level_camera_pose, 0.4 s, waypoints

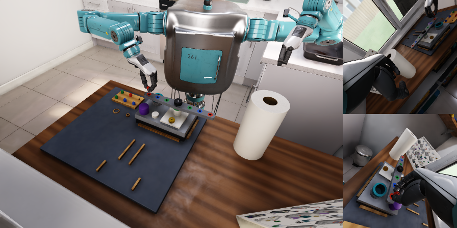R -82 480 673, 0 100 0, 78 0 -63, 7, tips 15 34 124, 24 56 125, 7 57 125. L 427 370 683, 0 100 0, 62 0 79, 12, tips 17 -27 106, 18 -66 108, 7 -43 74. Base. Camera 650, 2 68 73, 100 -2 0
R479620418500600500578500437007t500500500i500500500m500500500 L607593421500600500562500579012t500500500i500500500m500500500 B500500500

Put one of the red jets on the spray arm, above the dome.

R479622418501600500577500437000t500506498i499498499m500497499 L607593421500600500562499579013i501500500
